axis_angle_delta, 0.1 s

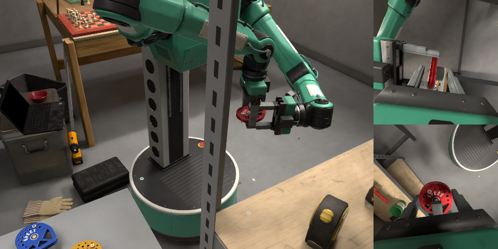R 481 -152 128, 1 -1 -100, -81 58 -1, 75. L 486 -145 115, -61 -80 0, 1 0 -100, 54. Camera 980 -821 666, -62 53 -58, 65 76 0

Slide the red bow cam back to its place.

right position: 0.0 0.0 0.1; rotation: -0.34 -0.93 -0.12 0.1; gripper: 6.5
left position: 0.3 0.4 0.0
